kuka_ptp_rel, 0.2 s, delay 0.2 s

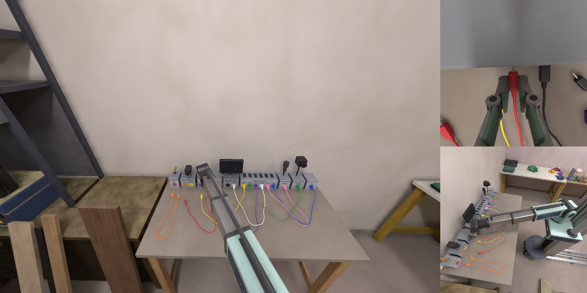R joints -22 86 158 154 -8 -68 24, 838 288 894, 32 0 -95, 0 -100 0, 13. Torso joints 677. Base. Camera 45 172 1691, 86 2 -50, 2 -100 0

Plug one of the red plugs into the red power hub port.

PTP_REL {A1 0.14, A2 -0.06, A3 3.0, A4 3.0, A5 -0.27, A6 0.61, A7 0.04}
GRIP(0.0)
